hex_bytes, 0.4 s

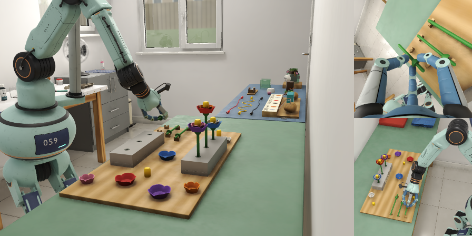R -77 321 1319, 36 73 58, -15 66 -74, 22, tips 0 -18 146, 17 9 146, -17 9 146. Base. Camera 406, -1 25 97, 100 3 0

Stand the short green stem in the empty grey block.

8338246DD66988E644F36800800800800800800800800800800800800
